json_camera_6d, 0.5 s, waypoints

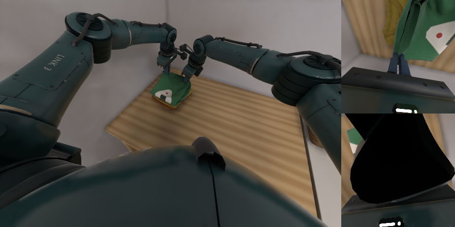R 85 -186 613, -17 29 94, 58 -74 34, 7. L -20 -244 658, -4 40 92, -58 74 -34, 6. Base. Head 14 53. Camera 1275, 0 -61 -79
{"right": {"position": [0.085, -0.186, 0.613], "rotation": [-0.793, -0.607, 0.043, 0.583, -0.738, 0.340], "gripper": 0.007}, "left": {"position": [-0.020, -0.244, 0.658], "rotation": [0.814, 0.544, -0.203, -0.580, 0.739, -0.344], "gripper": 0.006}, "base": [0.000, 0.000, 0.000], "head": [0.248, 0.919]}

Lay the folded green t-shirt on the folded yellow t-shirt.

{"right": {"position": [0.091, -0.189, 0.624], "rotation": [-0.803, -0.595, 0.036, 0.578, -0.761, 0.296], "gripper": 0.008}, "left": {"position": [-0.014, -0.246, 0.667], "rotation": [0.818, 0.539, -0.201, -0.575, 0.763, -0.296], "gripper": 0.008}, "base": [0.000, 0.000, 0.000], "head": [0.248, 0.918]}
